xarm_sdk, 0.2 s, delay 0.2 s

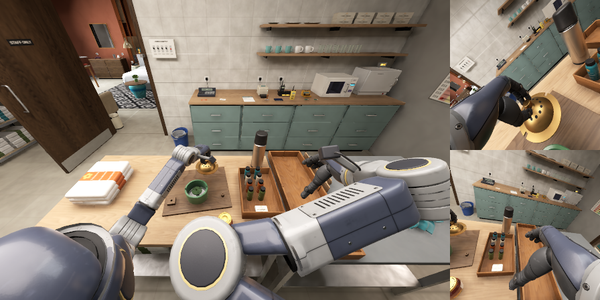R 483 -87 1280, 17 37 -91, 98 -6 17, 96, tips 15 -12 123, 21 106 124, 4 106 125, -13 107 122, -28 104 102. L 646 335 1086, 30 4 -95, -95 -9 -30, 14, tips 15 -31 124, 24 -61 126, 6 -58 125, -10 -43 56, -22 -42 51. Base. Camera 116 32 1613, 74 28 -61, 35 -94 0
right.set_servo_cartesian([483.4, -87.0, 1280.4, 169.7, -21.8, 90.6])
right.set_gripper_position(850)
right.move_thumb(14.9, -12.0, 123.1)
right.move_index(21.1, 105.6, 124.2)
right.move_middle(3.9, 106.3, 125.3)
right.move_ring(-12.6, 106.7, 121.6)
right.move_little(-28.2, 104.3, 102.2)
left.set_servo_cartesian([645.6, 335.1, 1085.7, -162.6, 0.6, -84.6])
left.set_gripper_position(120)
left.move_thumb(14.8, -30.9, 123.5)
left.move_index(23.8, -60.9, 125.9)
left.move_middle(5.9, -58.1, 124.5)
left.move_ring(-9.9, -42.9, 55.7)
left.move_little(-21.8, -41.6, 50.6)
base.move(0.0, 0.0, 0.0)

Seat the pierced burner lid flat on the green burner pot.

right.set_servo_cartesian([482.9, -86.8, 1280.6, 169.6, -21.8, 90.7])
left.set_servo_cartesian([561.6, 345.1, 1086.5, -163.1, 0.4, -100.0])
left.set_gripper_position(2)
left.move_thumb(16.7, -45.6, 118.7)
left.move_index(21.9, -50.8, 122.7)
left.move_middle(5.7, -52.5, 122.3)
left.move_ring(-10.0, -43.1, 55.3)
left.move_little(-21.4, -41.6, 50.6)
base.move(0.0, -0.2, 0.0)
